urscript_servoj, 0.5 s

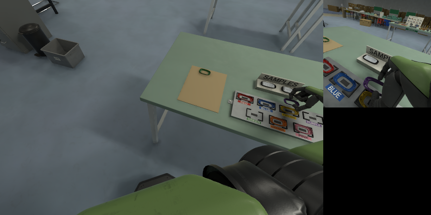R joints -46 85 40 51 118, 298 -708 40, 19 35 -92, 90 -43 2, 18, tips 17 24 107, 17 69 108, 7 45 64, -10 42 57. Torso joints 623. Base. Camera 117 -21 582, 52 -16 -84, -29 -96 0
servoj([-0.8090, 1.4802, 0.6937, 0.8971, 2.0660])
rq_move(207)
set_thumb([0.017, 0.024, 0.107])
set_index([0.017, 0.069, 0.108])
set_middle([0.007, 0.045, 0.064])
set_ring([-0.010, 0.042, 0.057])
set_torso([0.623])
set_base([0.000, 0.000, 0.0000])

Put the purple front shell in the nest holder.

servoj([-0.8791, 1.4225, 0.5432, 0.8317, 2.1093])
rq_move(248)
set_thumb([0.017, 0.027, 0.105])
set_index([0.018, 0.064, 0.106])
set_ring([-0.010, 0.041, 0.058])
set_base([0.000, 0.000, -0.0002])
